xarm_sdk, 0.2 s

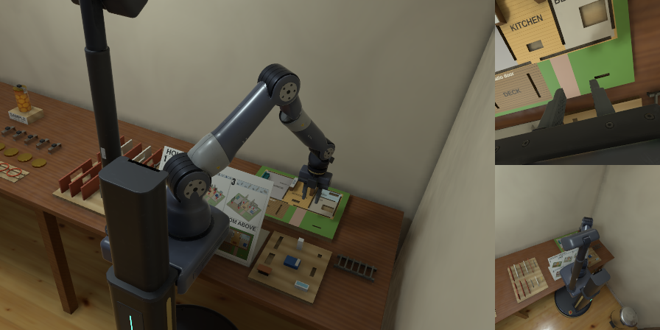R 462 -282 107, 1 0 -100, 2 -100 0, 38. Base. Camera -732 -497 1062, 76 30 -57, 42 -90 8
arm.set_servo_cartesian([461.9, -282.4, 107.3, -179.7, -0.5, 0.9])
arm.set_gripper_position(295)
base.move(0.0, 0.0, 0.0)

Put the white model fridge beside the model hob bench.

arm.set_servo_cartesian([408.5, -290.8, 107.7, -179.8, -0.2, 0.9])
base.move(0.1, 0.1, 0.0)
